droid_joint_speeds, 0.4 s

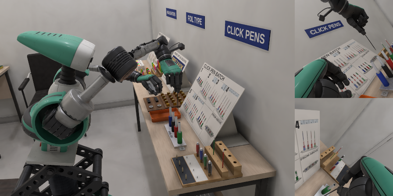R joints 145 2 -114 71 102 -116 129, 554 -53 1040, 3 -10 -99, 22 -97 11, 0, tips 15 39 124, 16 54 126, 6 44 70, -10 41 62, -21 40 56. L joints 101 96 -93 130 152 -13 -64, 503 195 939, 44 -52 -74, -56 49 -67, 8, tips 15 -35 125, 21 -58 125, 4 -59 126, -12 -59 122, -28 -61 110. Torso joints 142. Base. Camera 301 -1034 1446, 11 91 -40, 98 -16 -8

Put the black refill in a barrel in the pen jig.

[-0.03, -0.13, 0.04, 0.00, 0.05, 0.02, 0.11, 1.00, 0.000, 0.000, 0.000, 0.000, 0.000, 0.000, 0.000, 0.000, 0.000, 0.000, 0.000, 0.000, 0.000, 0.000, 0.000, 0.00, 0.00, 0.00, 0.00, 0.00, 0.00, 0.00, 0.91, 0.000, 0.000, 0.000, 0.000, 0.000, 0.000, 0.000, 0.000, 0.000, 0.000, 0.000, 0.000, 0.000, 0.000, 0.000, 0.000, 0.000, 0.000, 0.000]
